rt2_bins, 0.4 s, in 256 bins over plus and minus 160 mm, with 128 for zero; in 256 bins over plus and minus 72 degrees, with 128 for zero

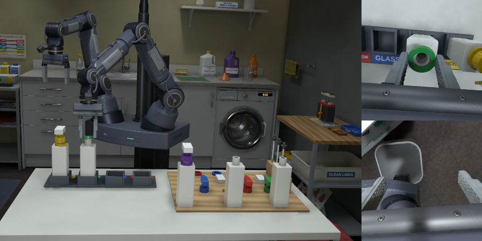R 307 -260 356, 0 0 -100, 0 -100 0, 110. L 532 77 200, 18 12 -98, 50 -87 -1, 41. Base. Camera 1868 1034 635, -90 -38 -22, -40 91 5

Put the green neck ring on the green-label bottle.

0 128 128 128 128 128 128 0 130 129 123 118 145 127 179 128 128 128
